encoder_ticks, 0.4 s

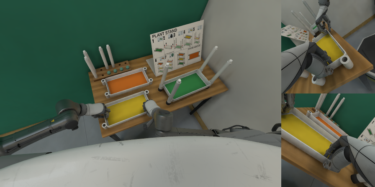R joints 8 36 -75 120 -22 -70 71, 373 -74 35, 7 2 -100, 96 28 8, 11, tips 16 37 134, 25 64 135, 6 64 135, -11 43 71. L joints 7 59 -56 125 51 -37 -20, 371 196 35, 2 -8 -100, -28 96 -8, 9, tips 16 -37 135, 26 -62 136, 7 -62 136, -11 -44 72. Torso joints 692. Base. Head -6 61. Camera 118 -5 752, 48 -5 -88, -10 -100 0
2141,2455,1196,3416,1793,1249,2853,11,16,37,134,25,64,135,6,64,135,-11,43,71,2133,2723,1416,3470,2627,1632,1815,9,16,-37,135,26,-62,136,7,-62,136,-11,-44,72,692,0,0,2048,1984,2745

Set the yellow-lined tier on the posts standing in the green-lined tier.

2139,2454,1196,3407,1790,1257,2856,0,17,42,134,25,58,135,6,57,135,-11,43,71,2130,2718,1413,3462,2620,1638,1811,0,17,-43,134,26,-55,136,7,-57,136,-11,-44,72,692,0,0,2048,1984,2745
